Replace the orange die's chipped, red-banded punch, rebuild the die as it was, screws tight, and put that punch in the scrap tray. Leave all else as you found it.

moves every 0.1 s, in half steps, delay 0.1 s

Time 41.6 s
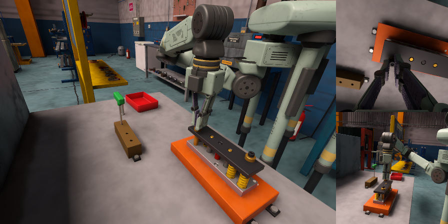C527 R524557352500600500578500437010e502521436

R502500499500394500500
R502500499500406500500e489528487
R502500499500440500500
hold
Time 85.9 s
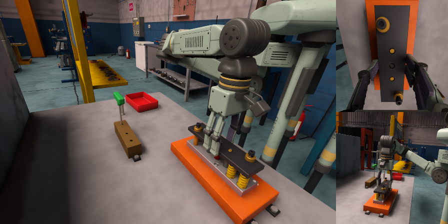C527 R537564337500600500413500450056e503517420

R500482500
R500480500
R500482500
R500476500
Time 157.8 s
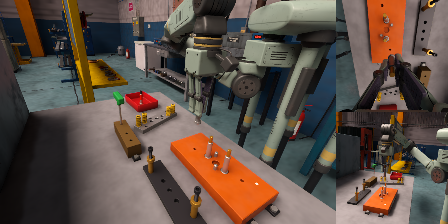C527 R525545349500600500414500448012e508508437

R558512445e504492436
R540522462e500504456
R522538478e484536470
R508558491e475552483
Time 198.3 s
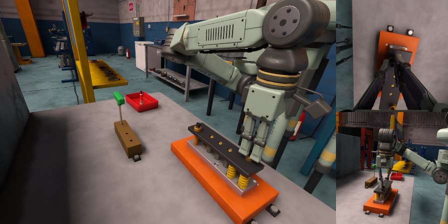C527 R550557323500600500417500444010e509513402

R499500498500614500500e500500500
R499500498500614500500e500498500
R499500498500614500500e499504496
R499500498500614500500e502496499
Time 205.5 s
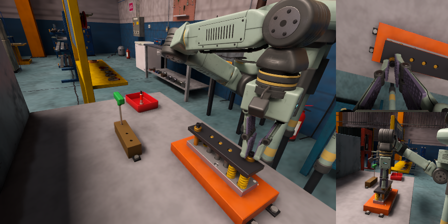C527 R550557323500600500436500577010e509512402

R499500498500612500500e497504499
R500500500500614500500e501496502
R500500500499614498500e501498502
R500500500499614498500e504488507
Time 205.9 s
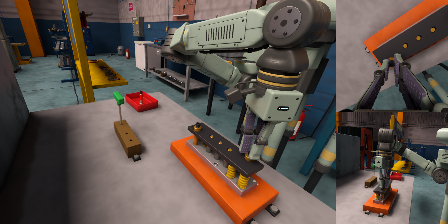C527 R550558323500600500514500599010e509513402

R500500500499604498500
R500500500500566500500
R500500500500526500500
hold
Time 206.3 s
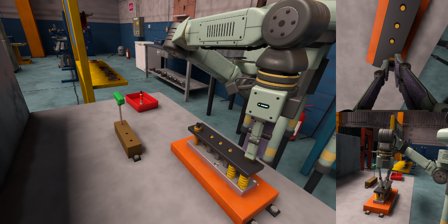C527 R550558323500600500568500574010e510508404

hold
R500500500500484500510
R500500500500464500507
R502500499500432500500
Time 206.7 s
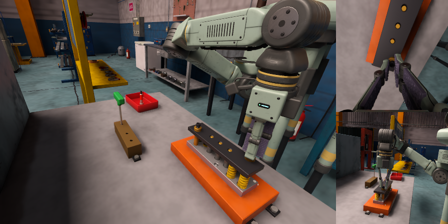C527 R550558323500600500562500578012e510508403

R500500500500404500500e486542482
R500500500500390500500
R500500500500388500500
R500500500498388501500e489542480
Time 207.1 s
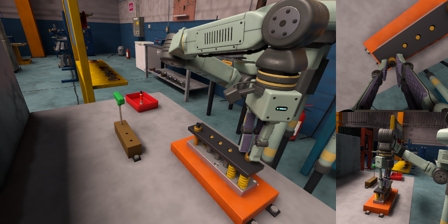C527 R550557323501600500497500600018e508516400

R502500499498386501500e494526487
R502502499501388502500e498510494
R500500500501388502500e502496499
R500500500500388500500e501498502
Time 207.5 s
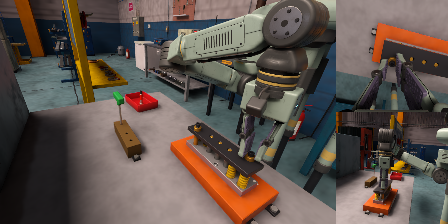C527 R550558323500600500424500565018e506522398

R498500501498386501500e501494504
R500500500498388501500e499500503
R501498502500388500500e500498500
R500500500500388500500e499502498
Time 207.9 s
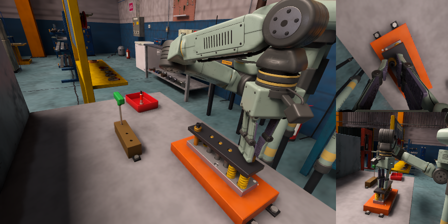C527 R550557323500600500401500486018e506521398

R500500500500390500500e501498502
R500500500500390500500e500500500
R500500500498386501500e501496502
R500500500498386501500e500500500
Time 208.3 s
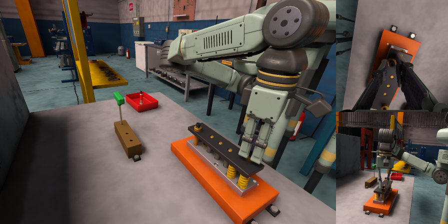C527 R550557323500600500443500418018e506521398

R498500501501386502500e501498502
R500500500500386500500e499504498
R500500500500386500500e501498502
R500500500500388500500e500500500
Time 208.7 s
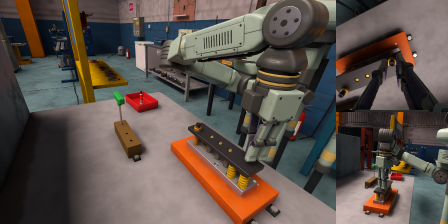C527 R550557323501600500522500402018e506521398

R500498500498386501500e499506496
R500500500498386501500e499502498
R498502501501386502500e499504498
R500500500501386502500e502496499
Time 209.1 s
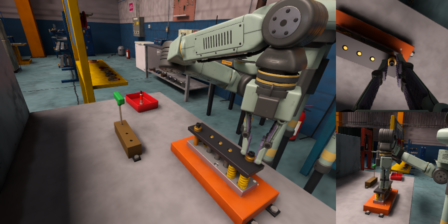C527 R550557323500600500587500451018e506521398

R501500497500392500500
R500500500500412500500
R500500500500440500500
R500500500500470500500
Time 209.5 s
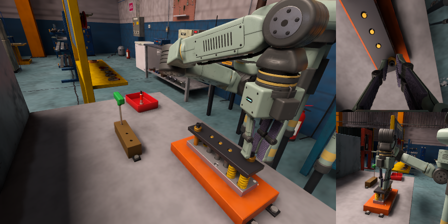C527 R550557323500600500598500520018e506524397

hold
hold
R500500500500516500482
R500500500500536500500
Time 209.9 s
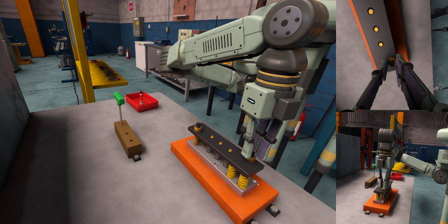C527 R550557323500600500596500527018e506525396

R500500500500568500500
R500500500500596500500
R500500500500608500500e511452522
R500500500500614500500
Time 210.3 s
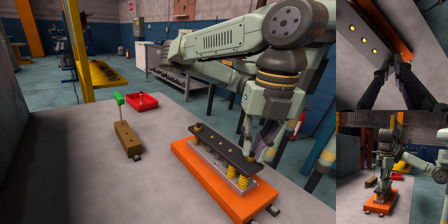C527 R549557323500600500596500471011e506521398

R500500500500614500500
R502500499500612500500e506484506
R502500499500610500500e500498500
R502500499500614500500e499504496
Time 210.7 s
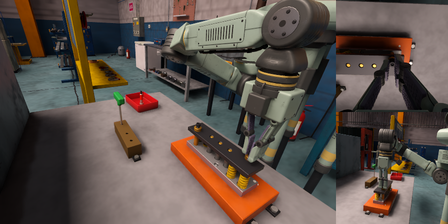C527 R550558323500600500543500410010e509513402

R501500497499612498500e501496502
R501500497499612498500e500500500
R501500497500614500500e499506496
R501500497500614500500e501502497
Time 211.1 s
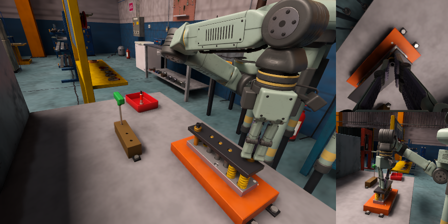C527 R550558323500600500463500407010e509512402

R501500497499614498500e500500500
R499500498499612498500e501496502
R499500498500612500500e499504496
R499500498500614500500e499504498
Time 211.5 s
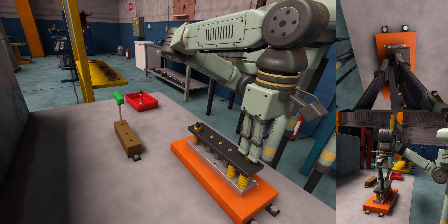C527 R550558323500600500406500465010e509512402

R499500498500614500500e499506496
R499500498499616498500e501498502
R499500498499614498500e500500500
R499500498500614500500e499502498
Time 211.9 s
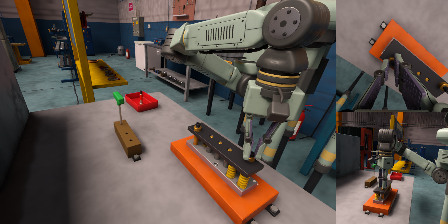C527 R550558323500600500412500547010e509513402

R499498498500614500500e499500498
R499498498500614500500e500500500
R499498498500614500500e501496502
R499498498500614500500e498504501
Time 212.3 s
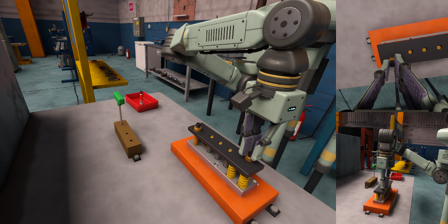C527 R550558323500600500476500597010e509513402

R500498500500612500500e501494504
R500498500499610498500
R500498500499586498500
R500498500500560500500
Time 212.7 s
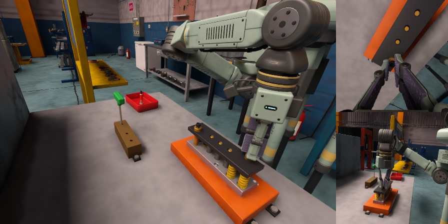C527 R550558323500600500553500585010e509511403

R500498500500530500500
hold
hold
hold
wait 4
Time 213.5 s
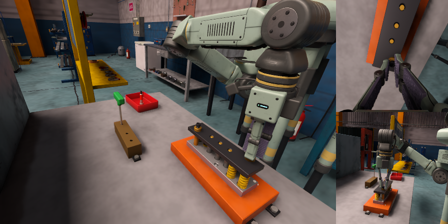C527 R550558323500600500568500573010e511507404

R502498499500484500511
R502496499500468500500
R502486499500460500500e495516491
R498478501500452500500e494518489
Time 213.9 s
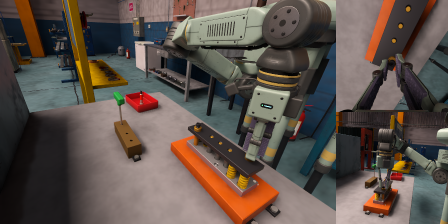C527 R550557323500600500559500581016e510508403

R497472503500426500500e492522490
R494470508500404500500e491526490
R488474514499392503500e485534494
R482480521499388503500e482538502
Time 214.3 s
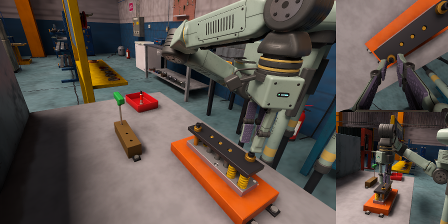C527 R549551324500600500501500600021e509513401

R478486524500388500500e487516517
R479490526500388500500e491504524
R477492526501388502500e492500528
R475494527501386502500e493500530
